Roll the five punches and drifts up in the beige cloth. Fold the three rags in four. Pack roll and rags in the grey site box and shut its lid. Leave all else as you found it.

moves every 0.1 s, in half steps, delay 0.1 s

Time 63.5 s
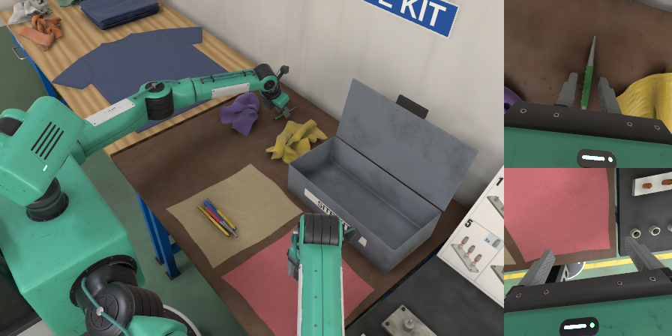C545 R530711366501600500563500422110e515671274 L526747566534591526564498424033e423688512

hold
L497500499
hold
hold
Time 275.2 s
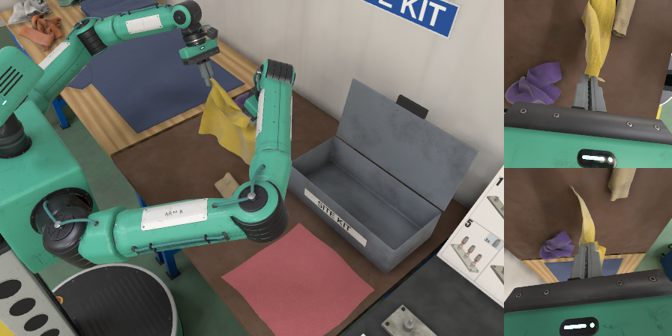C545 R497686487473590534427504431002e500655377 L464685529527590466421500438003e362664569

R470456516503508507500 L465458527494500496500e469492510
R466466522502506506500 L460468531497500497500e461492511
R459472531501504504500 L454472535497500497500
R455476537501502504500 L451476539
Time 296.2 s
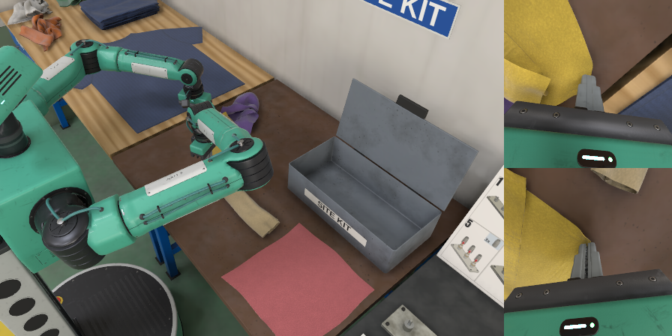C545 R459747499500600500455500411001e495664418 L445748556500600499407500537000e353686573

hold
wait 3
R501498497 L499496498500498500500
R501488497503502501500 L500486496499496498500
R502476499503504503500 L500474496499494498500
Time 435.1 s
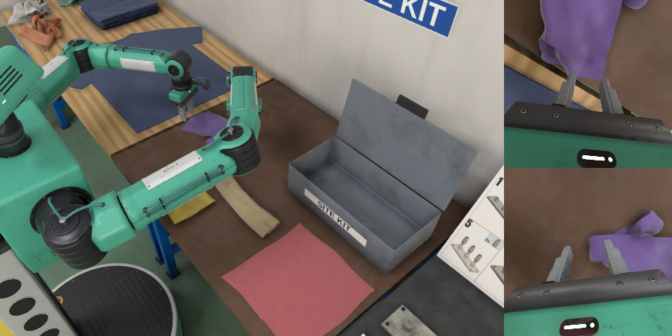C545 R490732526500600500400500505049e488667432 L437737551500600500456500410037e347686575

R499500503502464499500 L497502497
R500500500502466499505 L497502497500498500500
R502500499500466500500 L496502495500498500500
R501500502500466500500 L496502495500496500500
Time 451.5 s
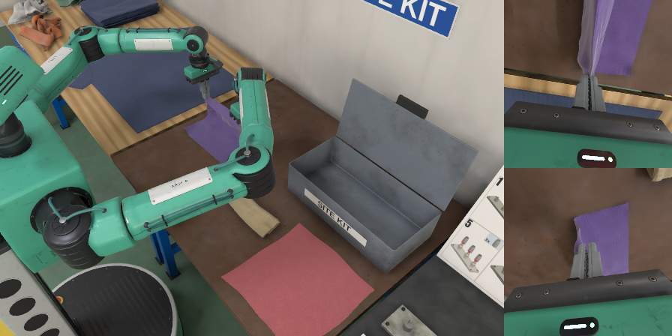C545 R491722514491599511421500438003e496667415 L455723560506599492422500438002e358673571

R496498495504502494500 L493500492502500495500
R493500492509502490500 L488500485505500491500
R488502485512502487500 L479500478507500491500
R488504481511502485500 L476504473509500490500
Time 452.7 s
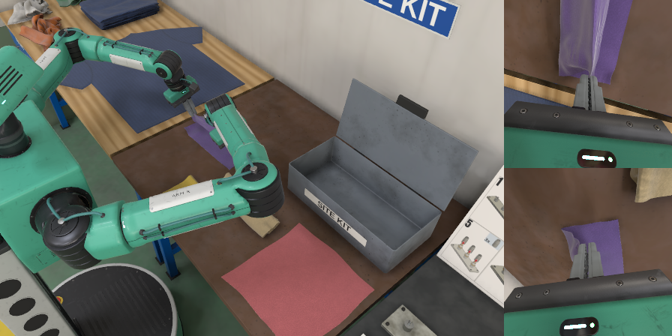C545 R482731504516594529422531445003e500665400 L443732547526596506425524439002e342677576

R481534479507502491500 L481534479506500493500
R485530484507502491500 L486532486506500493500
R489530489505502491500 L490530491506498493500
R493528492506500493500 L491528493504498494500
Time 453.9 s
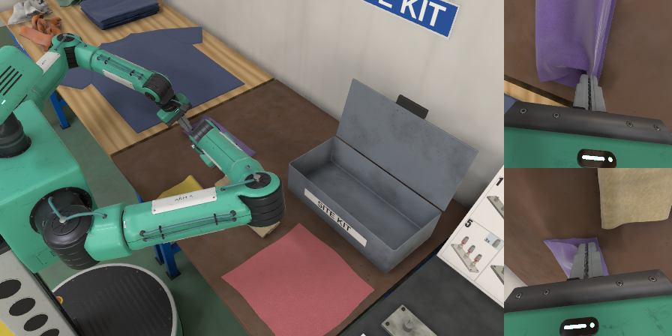C545 R478743500527589537425544450003e502671398 L438745543533593513428534440002e337682577

hold
R500498500
hold
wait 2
R499498498500500500505 L497498499500500500510
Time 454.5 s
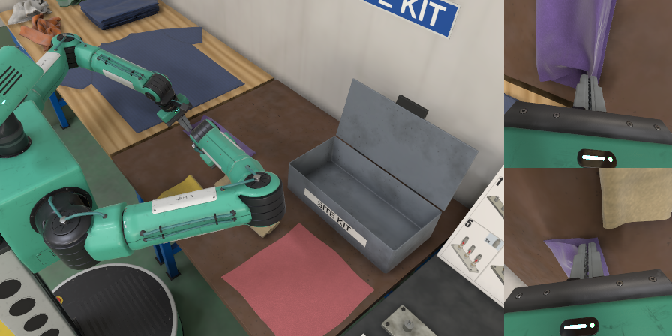C545 R478743500527589537425544450003e502671398 L438745543533593513428534440002e337682577

L497496499500500500506
R497496497499500498511 L497496497500500500513
R494496496 L496496495
R494496496500500500510 L496494495500500500513
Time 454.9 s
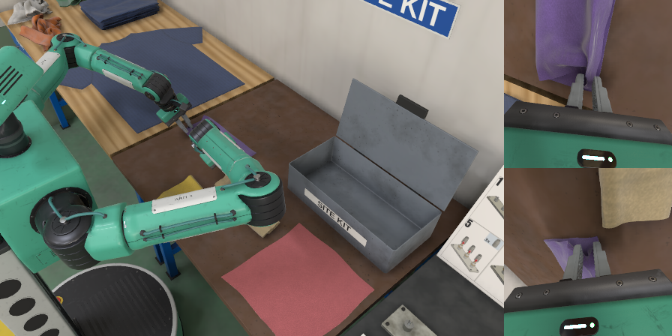C545 R477743500527589537425544450017e501671398 L438745543533594513428534439017e337682577

R495494493 L496492495
R493490492500500500504 L493492492500500500504
R487488488 L487490490
R484486487500500500504 L484484487499500498504
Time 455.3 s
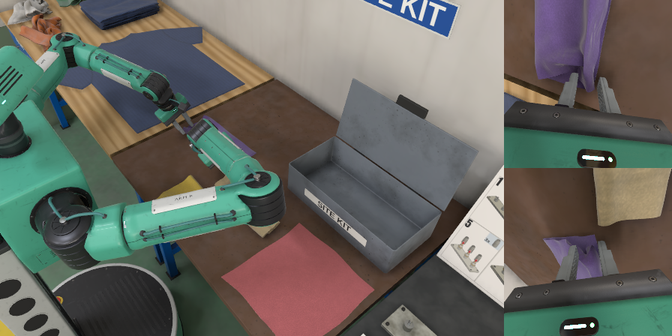C545 R476742498527589537425544450031e501670398 L437743541533594513428534439031e336681577

R484480487 L484478487
R490472491497496503509 L489474489499498503509
R497466499488490509500 L496466491492494507500
R501466504484486513506 L502464493488490509506
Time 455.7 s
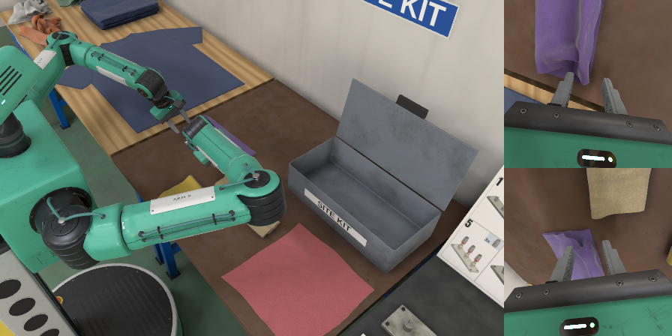C545 R474736497523591534426539446044e501667396 L434737539531594511429531437044e335679577

R500468504484486515500 L502468495488490509500
R499476503489490511500 L500480496492494507500
L501490497
R499498498498498501500
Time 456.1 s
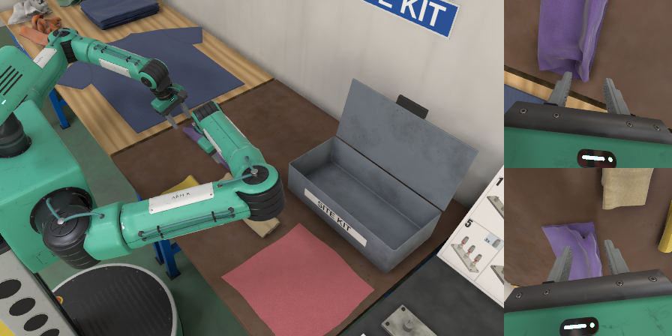C545 R474731498514595528428529437050e501664397 L435733539526596507431523432050e337677577

hold
hold
hold
R501496502498498501500 L499496496498496501500
R505494507494492502503 L498492494494492502503
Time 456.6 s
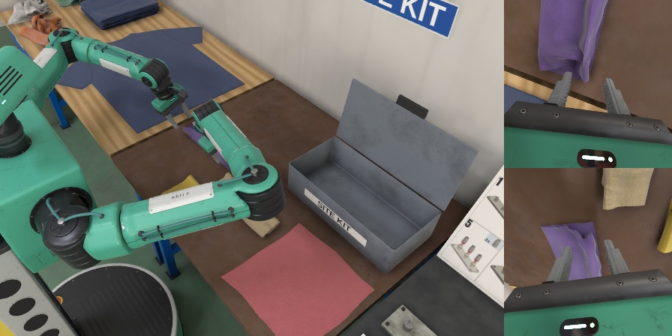C545 R474732498514595527428528437050e501664397 L435733539526596507431523432050e337677577

R510490515491486506500 L498488490493488503500
R513486523488482507504 L499488487489484504500
R517484528485476506500 L500486485487480505500
R521484531484472508500e488498546 L500484483485476506505
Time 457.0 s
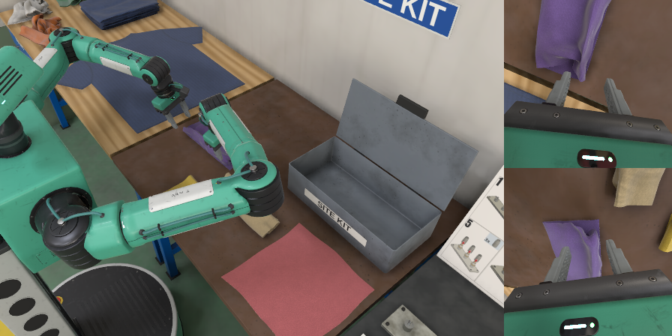C545 R476730501508597522434521428055e500664401 L434731537523597503437517425053e338676576

R520484533485470510500 L500482483485474506500
R518484534485470510504 L502484482485472506500
R515488533487470511500 L503488481487472505500
R515488533491468510500 L505490481491472504503
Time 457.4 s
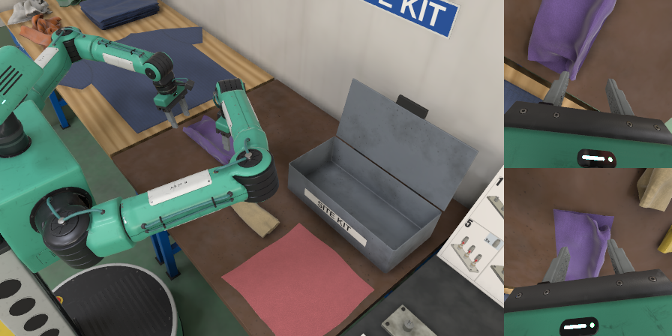C545 R481727508497599510450507413059e497664411 L435728534518598496452505412058e341676576

R512494530494470507500 L509494484494472502500
R507498529496472506504 L511496485496472500500
R504500531498472507500 L515500483497472497500e516498498
R502500532500470506500 L516502481500470494504e519494495
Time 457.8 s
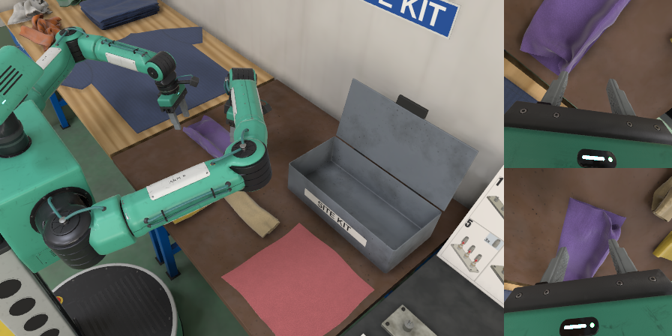C545 R483726516488599502472499404063e494667421 L437727530517598495473500404061e344676575

R500502532500468504500e474514549 L519502482501468491500
R501504534501468504500 L521502483503468490500
R499500535504468505500 L523500482502468488500
R495506530502468506503 L522506480500468489500
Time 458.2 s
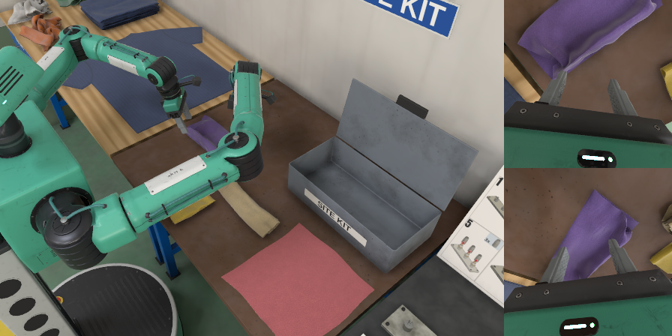C545 R484726524484599498496498400063e489669431 L441727527524597500497501400065e348674574

R493504526502470506500 L524504484500468489500
R490506523502470506500 L521504487500470489500
R488506518502470506500 L521506487498470490500
R484508515503470503500 L522508489497470493500
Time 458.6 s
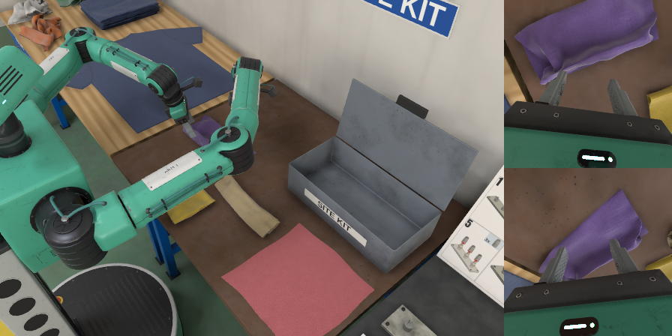C545 R483728530480598495520499402066e483673440 L446729524530595507521500402065e353675573

R483512511501468504500 L523510493500468494500
R480514508499468503500 L526514494502468495500
R480516508499468503500 L526516496503468497500
R481516507499468503500 L525516497503470497500
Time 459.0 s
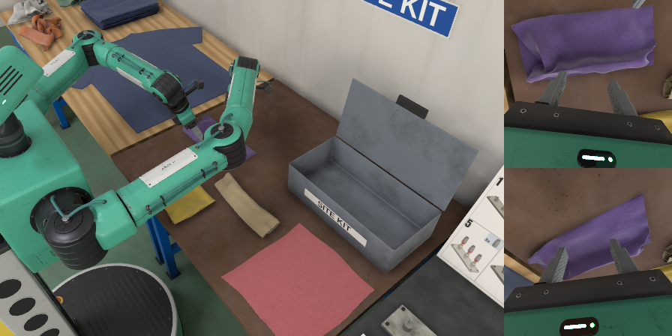C545 R479731534478597491543501410066e479675446 L452732522532593514544498410065e360677571

R483514505498472501500 L523516498503474497500
R484512504498478501500 L519514499504478499500
R488510503498484501500 L514508499504484499500
R491506499500490500500 L510504498504490499500
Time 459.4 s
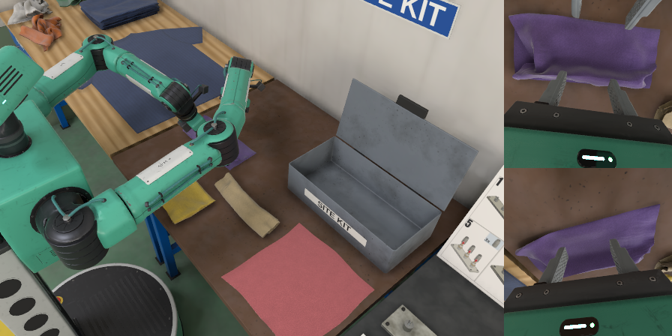C545 R475734536480597485561500421066e474678451 L457736522530593523562500422065e368679568

R497502497500494500500
hold
hold
hold
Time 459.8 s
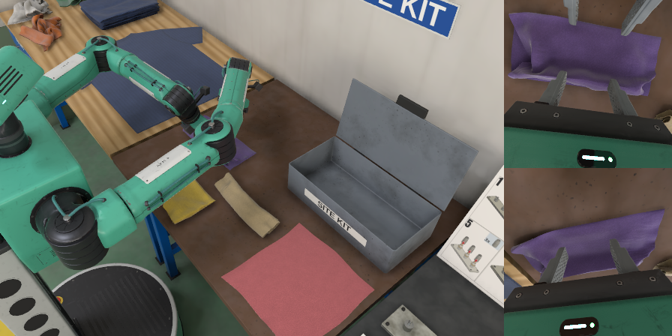C545 R475736536480597483566500424066e472678453 L458736522529592526566500424065e370679567

hold
hold
R499496496
R498496494
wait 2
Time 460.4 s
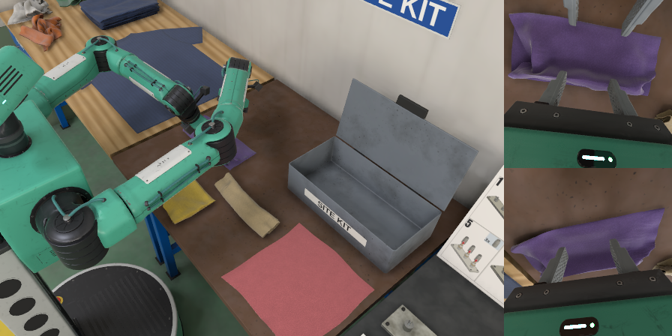C545 R474735536480597483565500424066e473678452 L458736522529592526565500424065e370679567

hold
R496514500 L500514500
R494530502 L499530503e498514501
R494534502 L499536503e500512500
R493530498 L498532501e500516500
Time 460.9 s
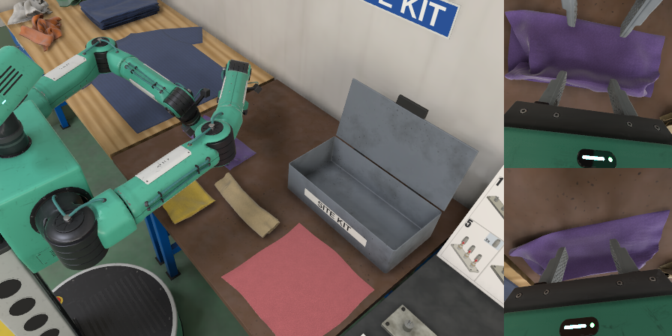C545 R474739536480597483565500424066e472680453 L458740522529592526565500424065e370681567

R494524496 L497524497
R497516497 L496514495
R497508497 L496506495
L499502496
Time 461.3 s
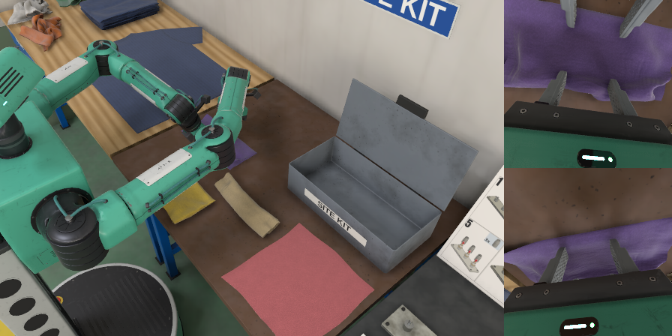C545 R473745537480597483565500424066e472684453 L458746523530592526565500424065e370684567

hold
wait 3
R499500496 L499500498
R500504496 L499502498
R501506497 L499504498
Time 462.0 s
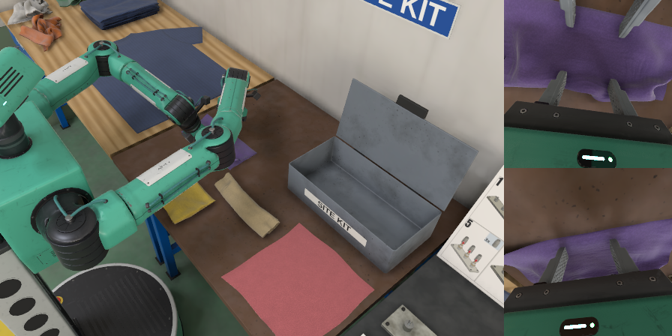C545 R473745537480597483565500424066e472684453 L457746522530592526565500424065e370684567

R499504498 L499504498
R499506496 L499504498
L499504498
L499504498
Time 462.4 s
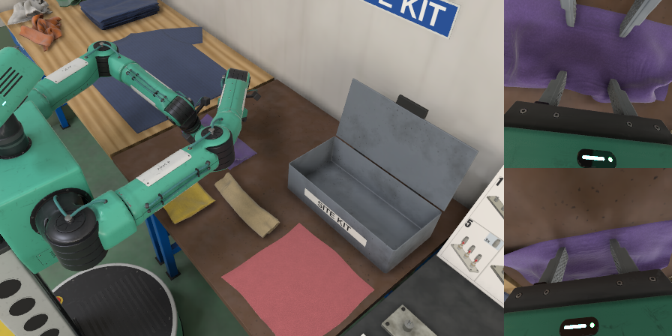C545 R473746536480597483565500424066e472684453 L457747522530592526565501424065e370684567

L499506498
hold
R499506496500500500493 L499504498498500501495
hold
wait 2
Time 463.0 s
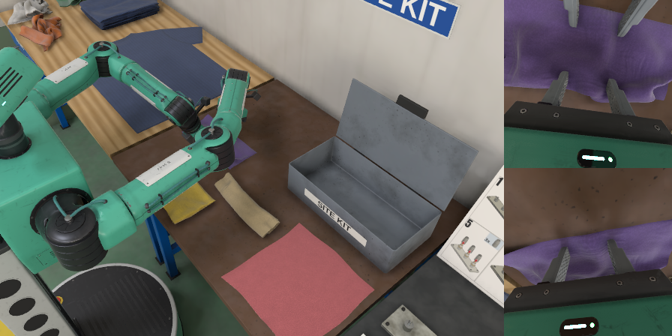C545 R473746536480597483565500424059e472684453 L457747522529592526565501424060e370685567

R499506498500500500496 L499504498499500498495
hold
R499506496500500500494 L499506498498500501495
hold
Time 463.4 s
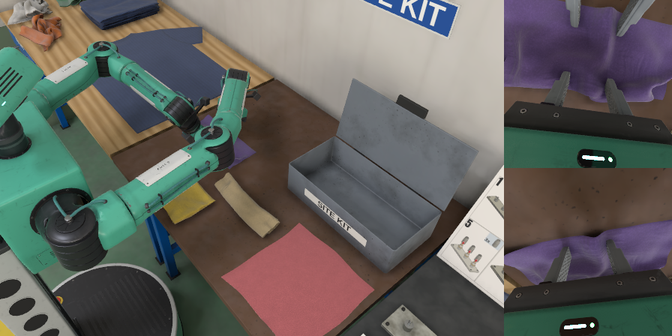C545 R473746537481597483565500424050e471684453 L457747523530592526565500424051e370685567

R499506496498500501496 L501504497498500501494
hold
R499504496500500500494 L501504497499500498496
R499506496
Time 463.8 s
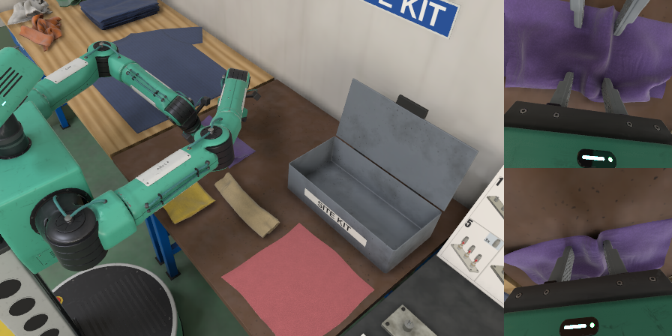C545 R473746537480597483566500424040e471684454 L457747523529592526565501424041e370685567

R499506496500500500495 L499504498498500501494
L499504498498500501500
R499506496500500500495 L499504498500500500496
hold
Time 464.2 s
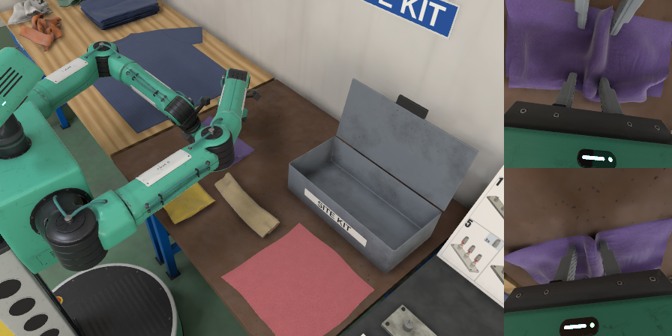C545 R473746537481597483566500424031e472684453 L457747523529592526565500424032e370685567

R499506496498500501495 L501506497499500498494
hold
R499504498500500500495 L499504498498500501495
R499506496
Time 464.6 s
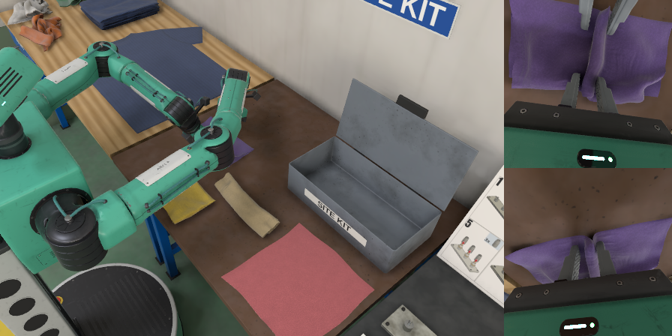C545 R473746537480597483566500424022e471684454 L457747523530592526565500424022e370685567

R499506496500502500494 L501506497498500501495
hold
R499506498500500500495 L499504498500500500493
hold
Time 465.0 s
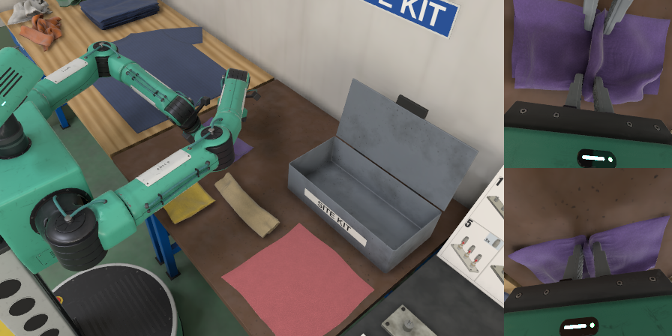C545 R473746537480597483565500424014e471684453 L457747523530592526566500425015e370685567

R500506496500500500493 L499504498500500500493
R500506496500500500493 L499506498498500501493
R499506498500500500495 L499506498498500501493
R499506498500500500495 L499504498500500500493
